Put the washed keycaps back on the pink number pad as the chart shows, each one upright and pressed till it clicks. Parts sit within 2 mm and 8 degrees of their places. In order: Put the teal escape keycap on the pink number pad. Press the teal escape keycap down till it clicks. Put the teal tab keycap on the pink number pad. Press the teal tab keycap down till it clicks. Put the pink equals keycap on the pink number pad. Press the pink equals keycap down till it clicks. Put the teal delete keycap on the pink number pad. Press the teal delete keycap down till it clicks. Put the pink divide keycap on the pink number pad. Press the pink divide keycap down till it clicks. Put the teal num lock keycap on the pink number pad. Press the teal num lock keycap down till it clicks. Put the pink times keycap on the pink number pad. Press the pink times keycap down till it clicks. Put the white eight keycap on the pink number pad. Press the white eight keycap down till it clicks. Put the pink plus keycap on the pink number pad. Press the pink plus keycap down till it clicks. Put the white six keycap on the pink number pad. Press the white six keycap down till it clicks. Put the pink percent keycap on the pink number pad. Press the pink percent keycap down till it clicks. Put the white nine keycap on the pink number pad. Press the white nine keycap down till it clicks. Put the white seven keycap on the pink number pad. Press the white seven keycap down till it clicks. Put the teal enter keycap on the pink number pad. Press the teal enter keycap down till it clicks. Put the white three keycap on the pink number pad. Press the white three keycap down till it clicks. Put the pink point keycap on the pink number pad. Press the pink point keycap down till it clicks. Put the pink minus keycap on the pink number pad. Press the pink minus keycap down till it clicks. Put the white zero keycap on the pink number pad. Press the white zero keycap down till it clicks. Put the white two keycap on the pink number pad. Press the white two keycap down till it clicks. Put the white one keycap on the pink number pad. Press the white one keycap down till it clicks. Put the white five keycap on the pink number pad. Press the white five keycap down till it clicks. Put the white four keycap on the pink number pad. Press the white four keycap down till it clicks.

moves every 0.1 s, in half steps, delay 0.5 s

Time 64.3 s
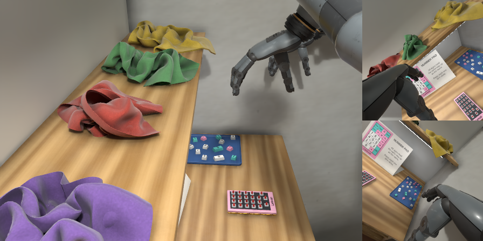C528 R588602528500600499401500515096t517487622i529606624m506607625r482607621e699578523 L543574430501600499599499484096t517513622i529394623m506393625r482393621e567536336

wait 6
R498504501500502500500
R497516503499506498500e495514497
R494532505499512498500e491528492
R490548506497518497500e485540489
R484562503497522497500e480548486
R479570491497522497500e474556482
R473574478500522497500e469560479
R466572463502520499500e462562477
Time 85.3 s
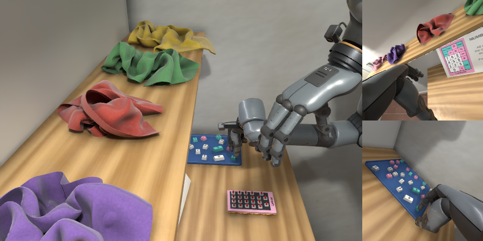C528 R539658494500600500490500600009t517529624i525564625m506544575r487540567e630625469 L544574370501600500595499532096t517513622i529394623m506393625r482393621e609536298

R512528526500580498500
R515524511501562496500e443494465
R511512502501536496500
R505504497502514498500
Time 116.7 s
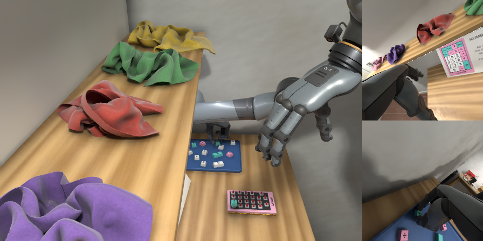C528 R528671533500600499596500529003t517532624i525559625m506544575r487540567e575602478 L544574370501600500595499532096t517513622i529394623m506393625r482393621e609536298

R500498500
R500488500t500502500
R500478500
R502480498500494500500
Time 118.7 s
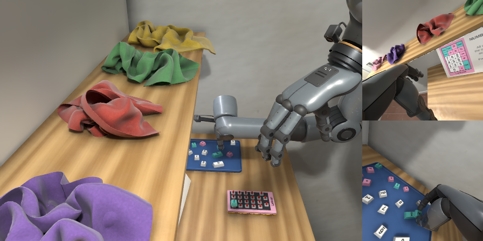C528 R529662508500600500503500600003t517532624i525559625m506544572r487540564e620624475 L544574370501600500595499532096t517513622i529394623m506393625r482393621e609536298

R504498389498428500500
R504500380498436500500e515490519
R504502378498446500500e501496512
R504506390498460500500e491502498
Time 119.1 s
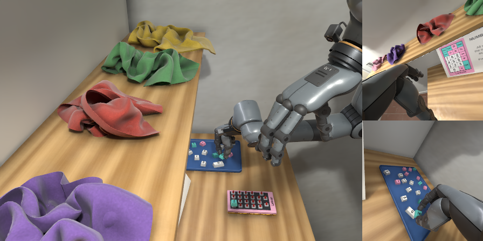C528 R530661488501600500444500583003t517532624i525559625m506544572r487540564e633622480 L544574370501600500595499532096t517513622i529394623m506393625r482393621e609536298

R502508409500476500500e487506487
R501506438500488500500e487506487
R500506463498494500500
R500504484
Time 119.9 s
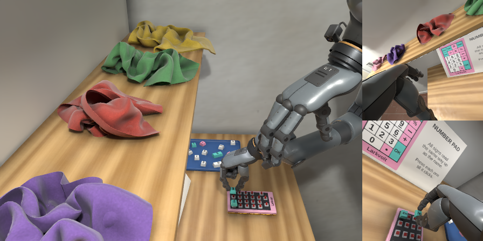C528 R532662449500600501407500536003t517532624i525559625m506544572r487540564e635622481 L544574369501600500595499532096t517513622i529394623m506393625r482393621e609536298

R502516500
R502518500
R500514502
R500510500
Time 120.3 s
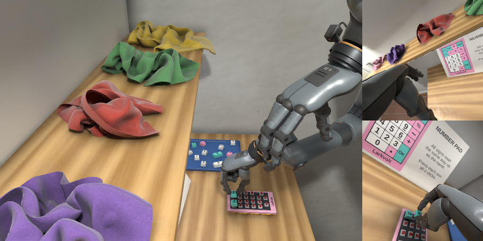C528 R532662448500600500407500536003t517532624i525559625m506544572r487540564e635622481 L544574370501600500595499532096t517513622i529394623m506393625r482393621e609536298

R500504500
hold
hold
Ri500499500
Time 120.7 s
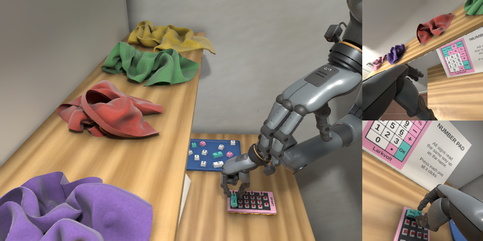C528 R533666448500600500407500536003t517532624i525559625m506544572r487540564e635622481 L544574370501600500595499532096t517513622i529394623m506393625r482393621e609536298

Rt500501500i500501500
Rt500499500
Rt500498500i500502500
Rt500497500i500503500
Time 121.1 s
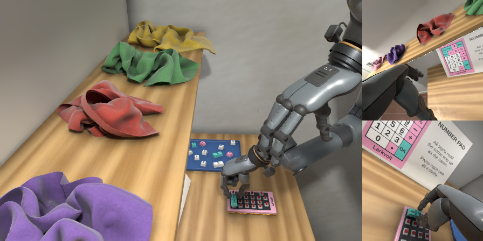C528 R533666448500600500407500536003t517532624i525559625m506544572r487540564e635622481 L544574370501600500595499532096t517513622i529394623m506393625r482393621e609536298

Rt500497500i500503500
Ri500503500m500500501r500500501
Rm500500502r500500502
hold
Ri500501500
Rm500500501r500500501
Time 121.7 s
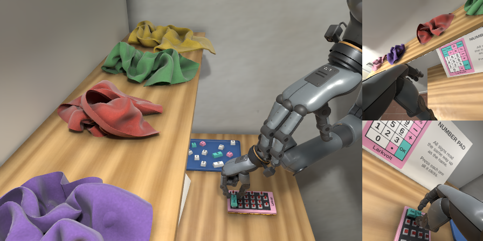C528 R533666448500600500407500536008t517529624i525562625m506544572r487540564e635622481 L544574370501600500595499532096t517513622i529394623m506393625r482393621e609536298

R500498500
R500490500501502504500
R500478500501502514500
R496476501504500526500
R487484505505500532500
R484498503504500528500
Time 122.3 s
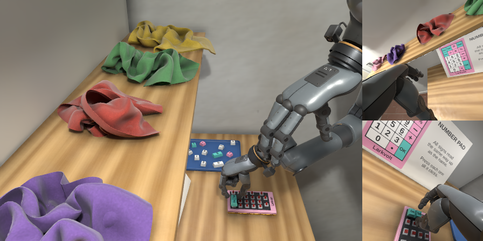C528 R533666448500600500407500536010t516528624i525565625m506544575r487540566e635622481 L544574370501600500595499532096t517513622i529394623m506393625r482393621e609536298

R492512500
R498522498
R500532500
R500530502
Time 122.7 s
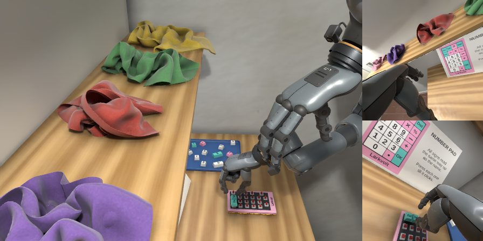C528 R530662448481598502409482536010t516528624i525565625m506544575r487540567e640621482 L544574370501600500595499532096t517513622i529394623m506393625r482393621e609536298

R501528504
R497528505500500498500t501496501
Rt501494502
R495526505t501493502
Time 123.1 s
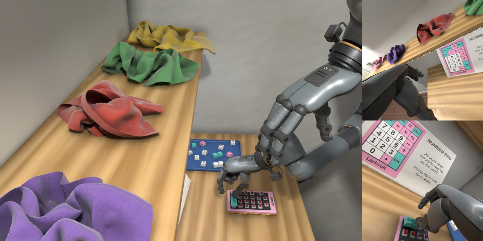C528 R529664448477597502409478536008t516530623i525565625m506544575r487540567e641621481 L545573369501600500595500532096t517513622i529394623m506393625r482393621e609536298

R497512505t501493502
R497490505t501492502
R496476511502502500500t501492502e498498509
R501474522500506498500t500494501e498496509
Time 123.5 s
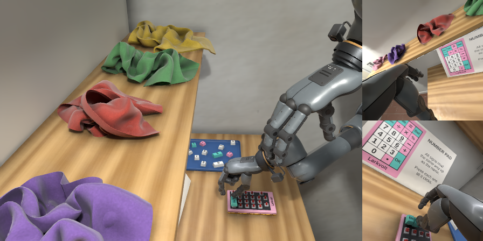C528 R530665448478597502409479536006t516532622i525565625m506544575r487540567e641621481 L545573369500600500595500532096t517513622i529394623m506393625r482393621e609536298

R509482549498514490500t499500500e502496508
R514488583499524484500t499503499e504494509
R518492617495532479500t500504499e505492513
R520498645492540473500e500492516
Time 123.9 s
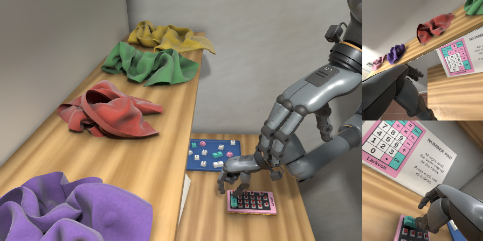C528 R529663449479598502409479536013t517525624i525565625m506544575r487540567e641621482 L543574370501600500595499532096t517513622i529394623m506393625r482393621e609536298

R523504659493544477500t500502500e500492518
R526510662495546489500e510490516
R527514650499542496500
R524520628502536500500
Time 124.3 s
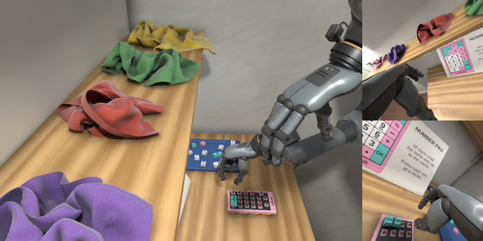C528 R532660466490599503415490551012t517526624i525565625m506544575r487540567e642620484 L544574369501600500595499532096t517513622i529394623m506393625r482393621e609536298

R516522593502528500500
R508522556502520500500
R504516526502510500500
hold
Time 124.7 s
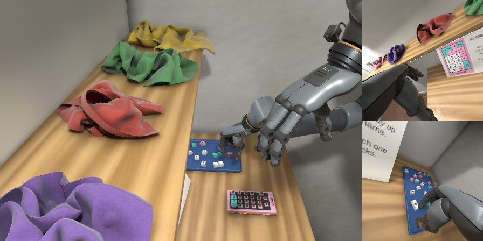C528 R537661499500600499435501576010t517528624i525565625m506544575r487540567e644618488 L544574370501600500595499532096t517513622i529394623m506393625r482393621e609536298

hold
hold
R494510501500502500500
R490520502
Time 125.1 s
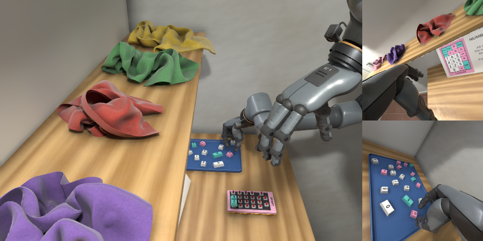C528 R540666513501600499447501585010t517528624i525565625m506544575r487540567e643618488 L544574370501600500595499532096t517513622i529394623m506393625r482393621e609536298

R492526500
R498526500
R500516500
hold
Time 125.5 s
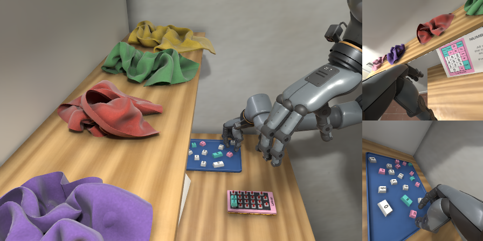C528 R539667514501600500448501585010t517528624i525565625m506544575r487540567e643618488 L544574370501600500595499532096t517513622i529394623m506393625r482393621e609536298

hold
hold
Rt500503500i500497500
Rt500505500i500495500
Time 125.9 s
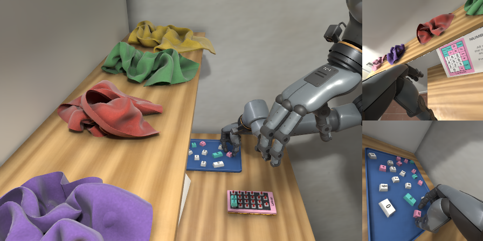C528 R539671514501600500448501585010t517528624i525565625m506544575r487540567e641619487 L544574370501600500595499532096t517513622i529394623m506393625r482393621e609536298

hold
Rt500505500i500495500
Rt500505500i500495500
Rt500501499i500498499m500500499r500500499
Rm500500498
Rr500500498
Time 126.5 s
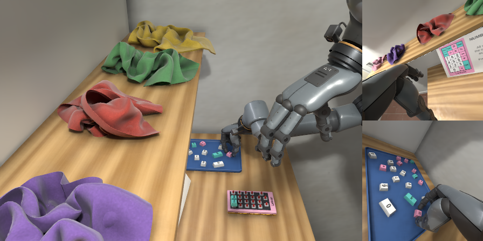C528 R539671514501600500448501585005t517532624i525561625m506544575r487540567e641619487 L544574370501600500595499532096t517513622i529394623m506393625r482393621e609536298

hold
hold
R502498500t501502500m500500499
R500486500
